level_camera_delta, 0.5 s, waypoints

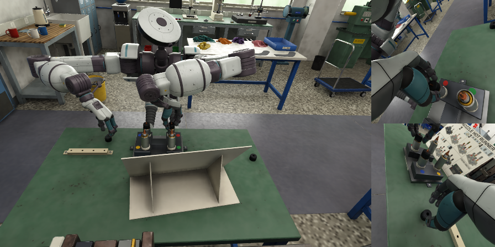R -350 652 813, 0 100 0, 81 0 -59, 39, tips 21 29 153, 34 88 155, 9 88 154. L -33 594 815, 0 100 0, -65 0 -76, 30, tips 23 -33 153, 34 -83 154, 9 -84 154. Base. Camera 717, 4 58 81, 100 -6 0

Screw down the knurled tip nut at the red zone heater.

R500500500500500500501t500500500i500500500m500500500 L502501500500381501510t499505500i500496500m500495500 B500500500
